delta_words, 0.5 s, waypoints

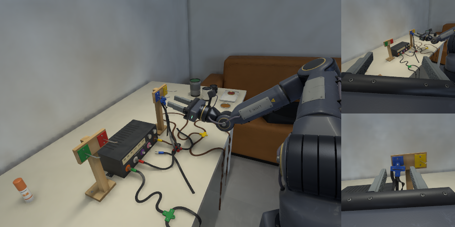R -14 337 708, -86 -22 46, 47 1 88, 51. L 13 177 -63, -30 7 95, 94 22 28, 110. Camera 1315, -4 49 87, 100 8 0

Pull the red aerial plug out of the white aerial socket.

R right 24 up 1 near 13 tipaway 0 open 1 L right 0
